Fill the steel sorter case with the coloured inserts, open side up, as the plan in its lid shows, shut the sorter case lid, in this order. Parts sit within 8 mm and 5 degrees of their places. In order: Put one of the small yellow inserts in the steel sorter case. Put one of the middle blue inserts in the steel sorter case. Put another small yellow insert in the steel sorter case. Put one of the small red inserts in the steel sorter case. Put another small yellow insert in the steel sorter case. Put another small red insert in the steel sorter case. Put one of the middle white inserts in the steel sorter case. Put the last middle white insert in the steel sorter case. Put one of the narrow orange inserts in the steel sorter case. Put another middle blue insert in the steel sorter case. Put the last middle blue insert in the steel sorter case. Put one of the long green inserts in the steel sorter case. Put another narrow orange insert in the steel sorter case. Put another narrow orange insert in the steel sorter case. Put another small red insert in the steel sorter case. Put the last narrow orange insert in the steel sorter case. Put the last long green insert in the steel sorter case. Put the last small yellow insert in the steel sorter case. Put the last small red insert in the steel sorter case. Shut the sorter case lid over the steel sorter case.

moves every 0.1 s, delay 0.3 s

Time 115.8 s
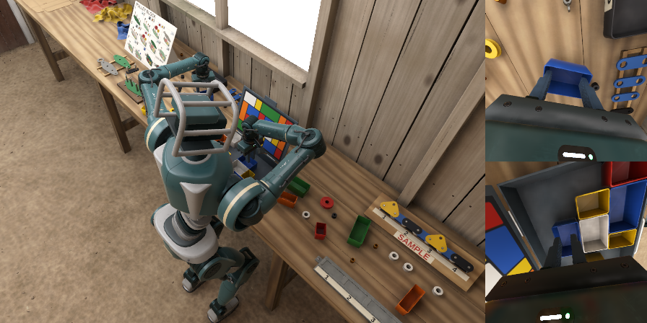C551 R517803499500600501426501433018e565723450 L457802608500600500596500529053e406740555

R550499461499496500540e525502442 L518494458500533501500
R549500460499496500534e520505440 L517497457499534500500
R549500460500496500500e514507439 L518499455499534500500
R549500460500496500500e508508439 L520500452500532500500
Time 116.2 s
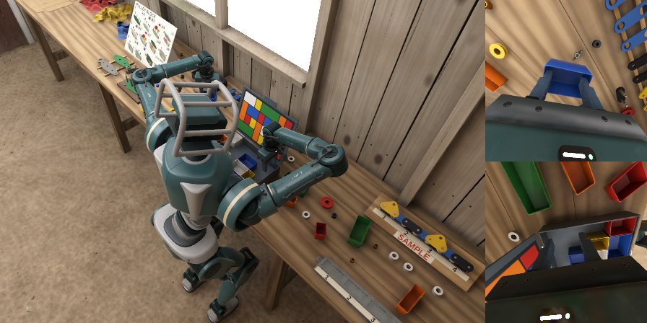C551 R537798483500600501429500429052e578719427 L464792591500600501598500482053e400738553

R549500460499496500500 L522500448500530500500
R549500460499495499500 L522500445499520500500
R550500460499495499500 L523501444499509500500
R549500461499496500500 L523502444
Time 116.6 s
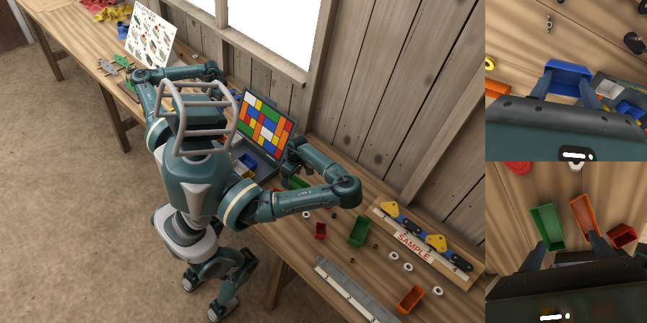C551 R559798465499600501434500425082e585722399 L473791571500600501577500436053e400737553

R550500461499496500500 L523503444e530490509
R550500461499496499500 L523506444e536488509
R549501461500496499500 L521509448e541490507
R550501461500496500500 L515515463
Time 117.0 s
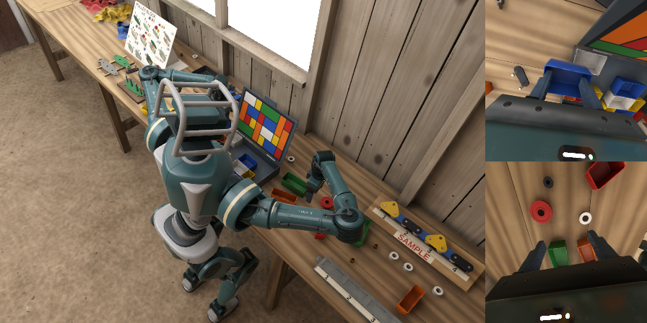C551 R581798447499600501440500420082e583729375 L484792546500600501567500426053e408735556

R549503461499496500500 L509517480
R548507462499497500500 L504511492
R545512464499497500500
R532517475500498499500
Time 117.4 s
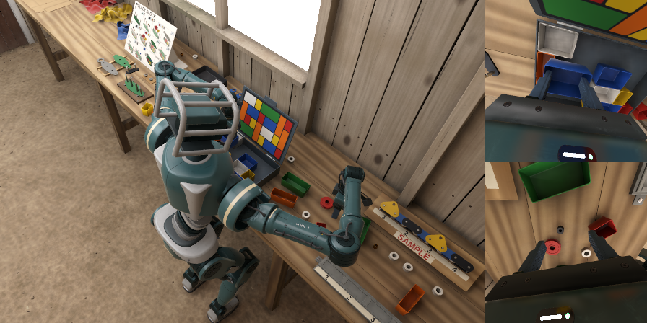C551 R604799429499600501445500417082e577735360 L492797526500600501567501426053e424731559

R517520487500499499500 L500500501
R507513496
R502504500
hold
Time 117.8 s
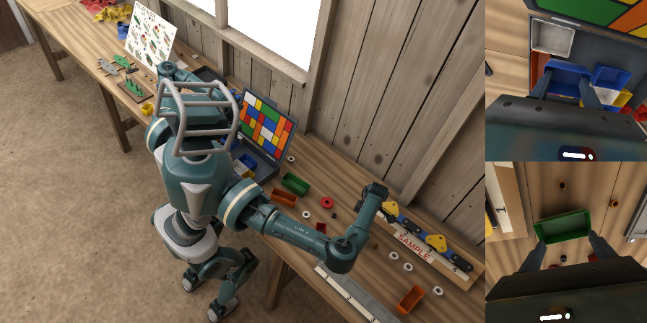C551 R620805416499600500447500415082e575739356 L492798525500600500568500426053e427732559

hold
R501501502500499500500 L500505500
R503504503 L501509500
R502509503 L501511500
R501513502 L500511500
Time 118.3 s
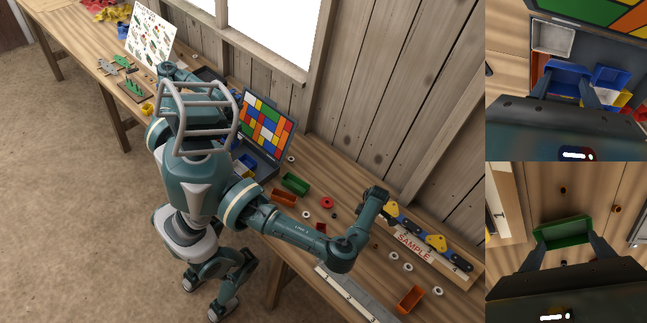C551 R621807415500600500448500415082e576739357 L492799525500600500568500426053e426732559

R500514500 L500507499
R500514500
R500510500
R500505500500500500515
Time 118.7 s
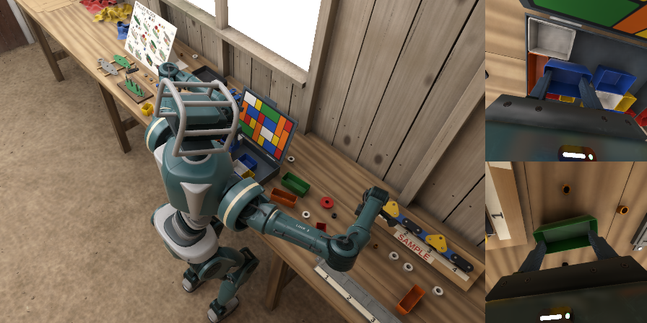C551 R622811416500600500449500414082e577740358 L492803525500600500568500426053e427734560

R500502500
hold
hold
hold
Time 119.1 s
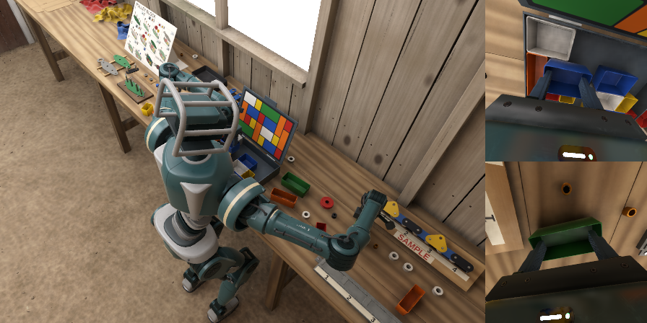C551 R622815416500600500449500414084e577740359 L492804525500600500568500426053e428734560

hold
L499508501
L499515501
L499518501
L500516500
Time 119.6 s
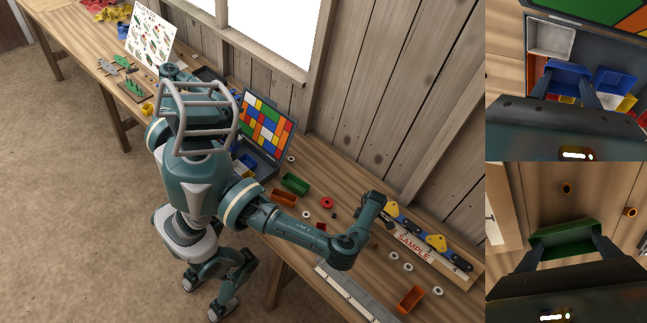C551 R622815416500600500449500414093e577740359 L492804525500600500568500426053e428734560

L500513500
L500508500
L500504500
hold
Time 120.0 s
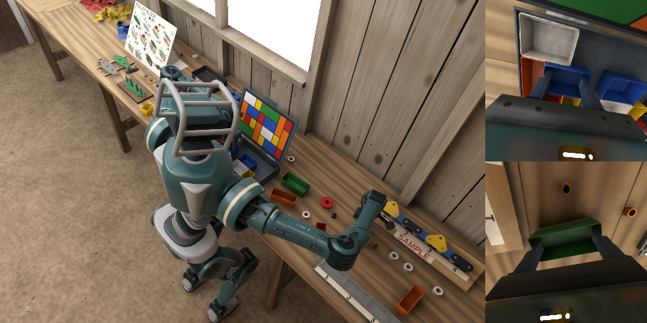C551 R622815416500600500449500414093e577740359 L492811526500600500568500426053e428738560

hold
L500500500500501500490
hold
L500500500500500500495
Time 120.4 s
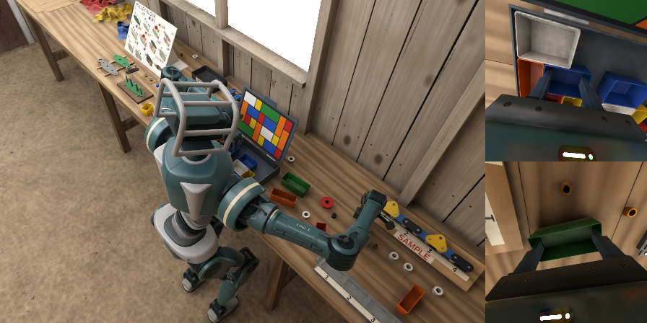C551 R622815416500600500449500414093e577740359 L492813526500600500568500426053e429739560

hold
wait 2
R500489500 L500489500e499492499
R498475501500499500500e497494496 L499477501e493487499
R491461506500494500500e496491495 L493463507e482485497
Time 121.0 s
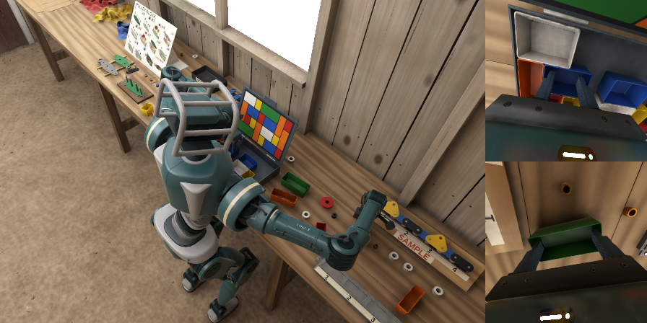C551 R622815416500600500449500414093e577740359 L492813526500600500567500426042e429739560

R481455513500488500500e496492495 L487455516e471486495
R467463523500482500500e499493499 L480456526e462491492
R457477530500477500500e502493504 L474462534e457497489
R453488534500474500500e505492510 L471468538
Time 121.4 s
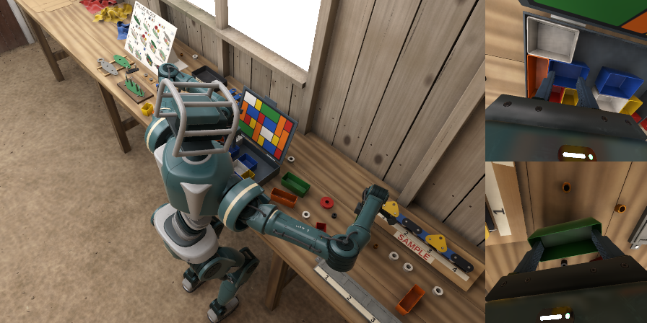C551 R620805417500600500452500412093e576738358 L491803527500600500567500426042e425734559

R451494535500472500500e507490514 L471473538
R450498535500470500500 L476480531
R450500535500470501500 L484487521
R451501536499470501500 L492494511
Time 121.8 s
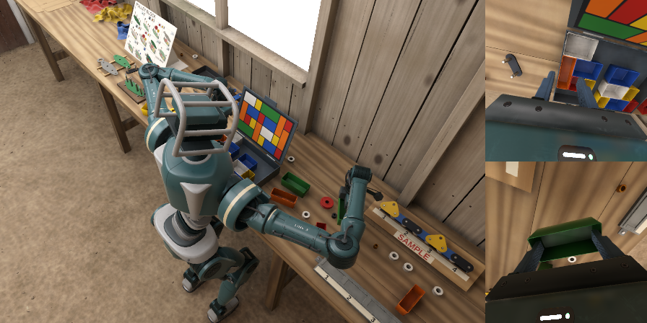C551 R603793430500600500483500401093e577735359 L480786541501600500567499426042e406732555

R452501538500471501500e512483541
R453500540500473501500
R455500541500476500500
R456501543500481500500
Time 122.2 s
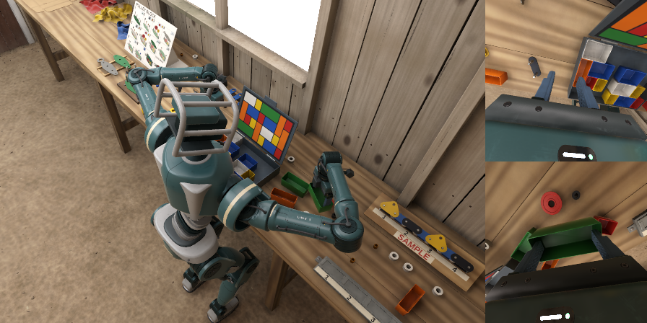C551 R580793445500600500529500404093e581730371 L472779550501600500567499426042e398735552

R458500545500486501500e500488560
R460499547501493501500e494489561
R462500548e488492562
R463500549
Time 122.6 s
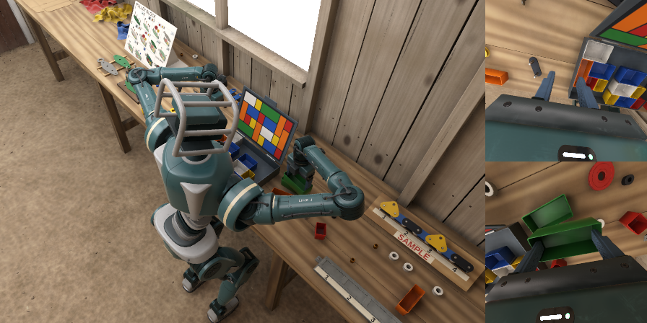C551 R560793463500600499562499421093e585723394 L472779550500600500567500426042e398735552

R464500549
R464501550
R464501550501500500500
R464505549e467505550
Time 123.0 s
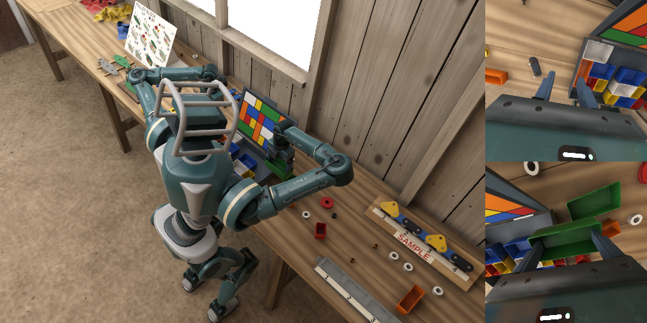C551 R542793484500600499567500426093e580720422 L472780550500600500567500426042e398735552

R467510546e466508545
R477515534
R488516519
R497511508
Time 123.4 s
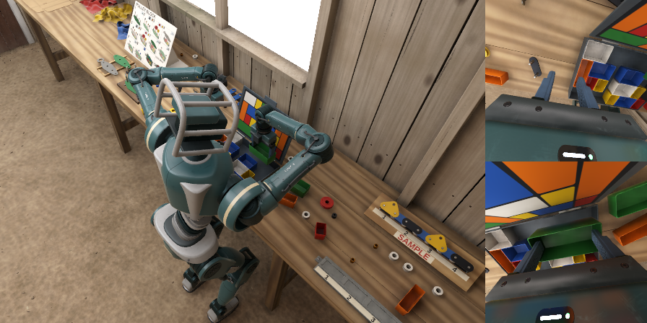C551 R526794506500600499567500426093e568722446 L472780550500600500567500426042e398735552

hold
hold
hold
hold
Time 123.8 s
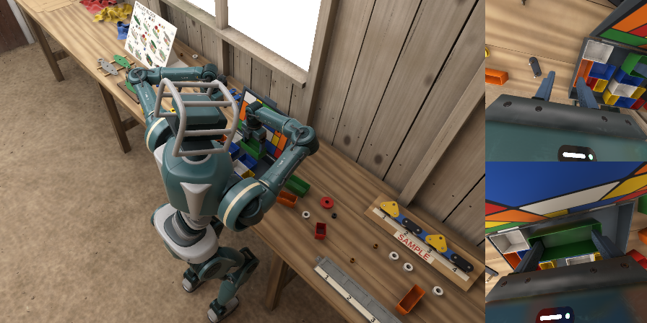C551 R518800515500600499567500426093e560726456 L472779550500600500567500426042e398735552

hold
R501499500
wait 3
R500505500
R500510500
R500512500
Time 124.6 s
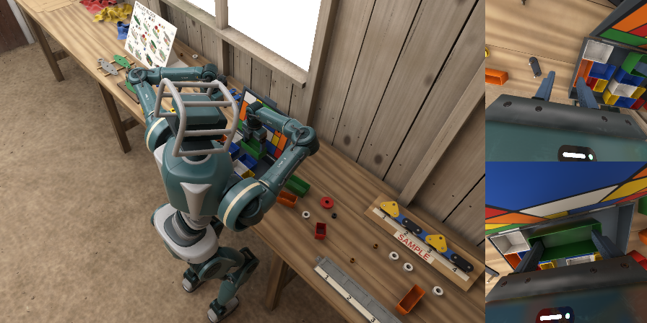C551 R519800515500600500567500426093e560726455 L472780550500600500567500426042e398735552

R500512500
R500507500
hold
hold
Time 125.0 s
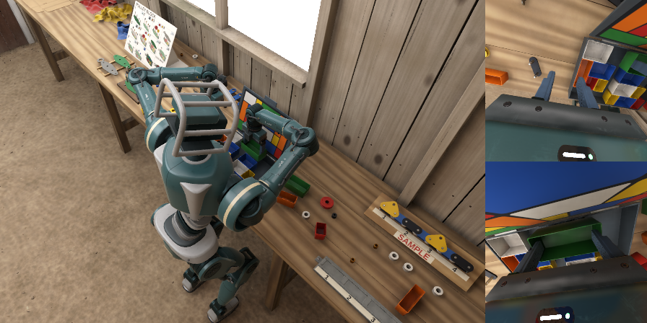C551 R519803515500600500567500426093e560728456 L472780550500600500567500426042e398735552

hold
R500500500
hold
R499500500
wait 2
R500500500
hold
R500504500
R500512500
R500517500
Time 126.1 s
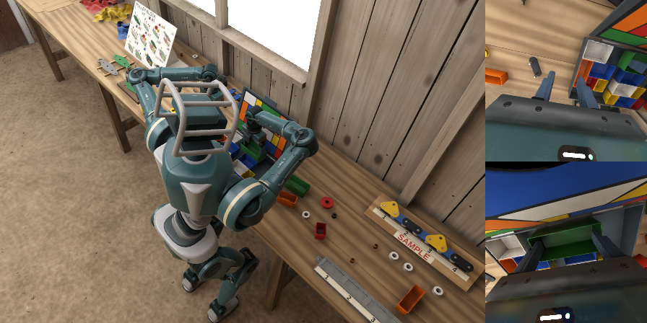C551 R519805515500600500567500426093e560729456 L472779550500600500567500426042e398735552

R500517500
R500514500
R500510500
R500506500
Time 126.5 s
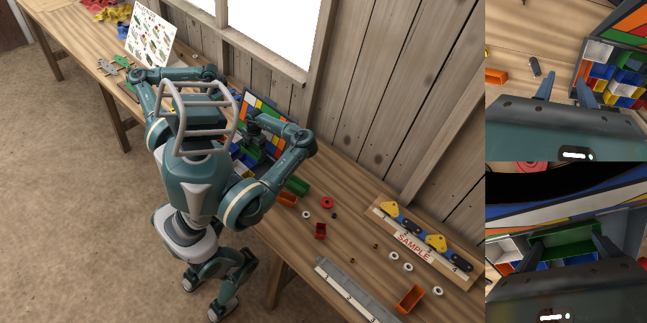C551 R519810515500600500567500426093e560731457 L472780550500600500567500426042e398735552

R500503500
hold
R500503500500500500490
hold
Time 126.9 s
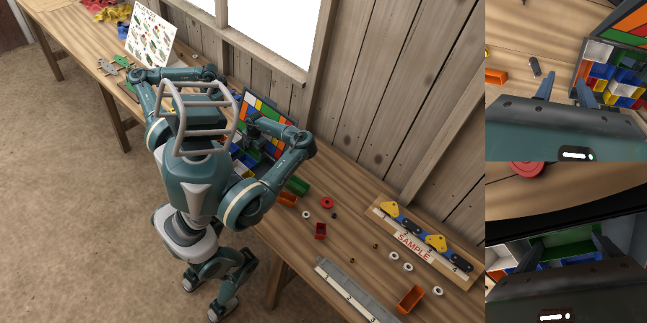C551 R519814516500600500567500426093e560734457 L472779550500600500567500426042e398735552

hold
hold
hold
hold
